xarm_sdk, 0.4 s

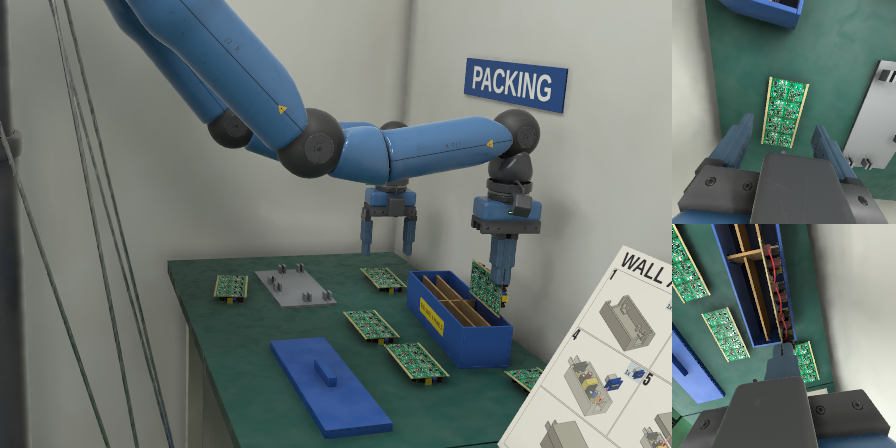R 651 -226 148, 1 0 -100, 99 -11 1, 1. L 619 172 81, 0 0 -100, -100 6 0, 78. Base. Camera 16 -1283 511, 31 92 -24, 95 -31 5
right.set_servo_cartesian([650.6, -226.5, 148.1, 179.6, 0.1, 83.7])
right.set_gripper_position(9)
left.set_servo_cartesian([619.2, 172.0, 80.8, 179.9, 0.2, -93.6])
left.set_gripper_position(708)
base.move(0.0, 0.0, 0.0)

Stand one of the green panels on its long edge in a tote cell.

right.set_servo_cartesian([650.6, -225.8, 133.3, 179.6, 0.0, 83.7])
right.set_gripper_position(2)
left.set_servo_cartesian([619.6, 173.5, 37.6, 180.0, 0.2, -93.6])
base.move(-0.2, -0.1, 0.0)
